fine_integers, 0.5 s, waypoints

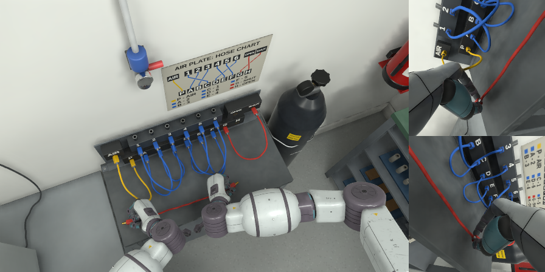R 615 -87 803, 2 -59 -81, 100 -3 5, 0, tips 16 44 153, 25 72 155, 9 55 79. L 627 290 803, 6 59 -81, -100 4 -5, 0, tips 20 -44 153, 24 -73 155, 9 -55 79. Base. Camera 347 153 2059, 36 -17 -92, -37 -93 2
61478,-8703,80292,18883,18039,-5640,0,1640,4447,15266,2487,7222,15536,874,5546,7903,62742,28955,80265,-18211,18608,5409,0,1955,-4430,15305,2391,-7311,15506,907,-5503,7862,0,0,0

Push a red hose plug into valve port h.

60429,-8729,85389,17493,19021,-5542,0,2629,8183,13577,3169,3438,13573,876,5548,7887,60844,28047,85395,-17452,19188,5135,0,2627,-8200,13583,3197,-3595,13634,907,-5503,7847,3,2,0
